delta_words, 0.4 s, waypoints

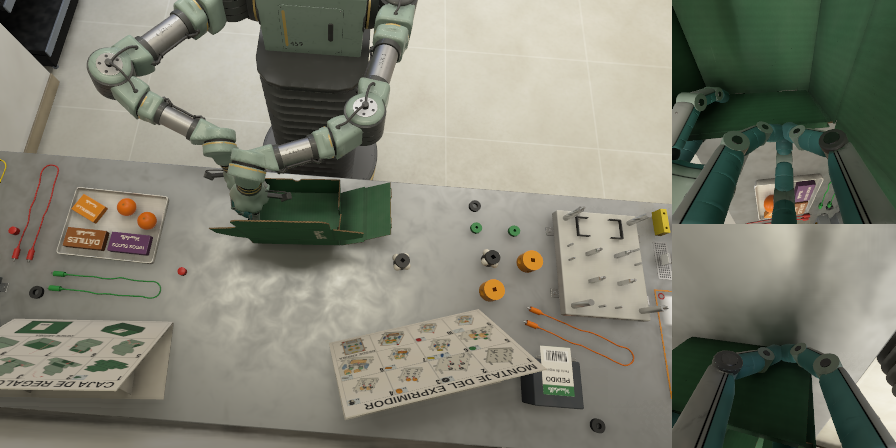R -210 1129 437, 22 95 -22, 54 7 84, 5, tips 0 -9 145, 5 -1 146, -14 9 145. L -206 1052 360, -15 98 -13, 46 -5 -88, 0, tips 0 5 145, 3 -5 144, -7 -3 147. Base. Camera 1149, 2 95 30, 100 -2 0

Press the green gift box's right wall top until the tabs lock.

R up 1 near 2 tipaway 0 close 5t500501499i497499498m502499499 L right 1 down 13 near 1 tipaway 1 tipright 1t500498496i496505495m509505491 B500500500
